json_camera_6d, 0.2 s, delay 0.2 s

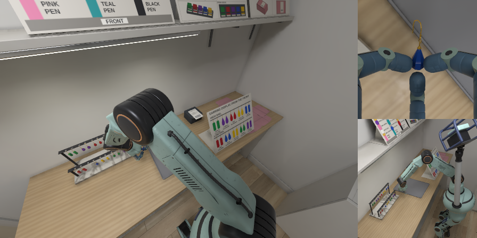R -223 198 748, 26 40 88, 80 42 -43, 14, tips 0 -15 132, 13 9 132, -12 7 131. Base. Camera 739, 0 -72 -70
{"arm": {"position": [-0.223, 0.198, 0.748], "rotation": [0.541, -0.814, 0.212, 0.800, 0.420, -0.428], "gripper": 0.014, "thumb": [0.000, -0.015, 0.132], "index": [0.013, 0.009, 0.132], "middle": [-0.012, 0.007, 0.131]}, "base": [0.000, 0.000, 0.000]}

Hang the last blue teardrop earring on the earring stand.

{"arm": {"position": [-0.326, 0.237, 0.697], "rotation": [0.067, -0.998, -0.002, 0.987, 0.066, -0.143], "gripper": 0.011, "thumb": [0.000, -0.014, 0.131], "index": [0.012, 0.006, 0.131], "middle": [-0.012, 0.007, 0.131]}, "base": [0.000, 0.000, 0.000]}
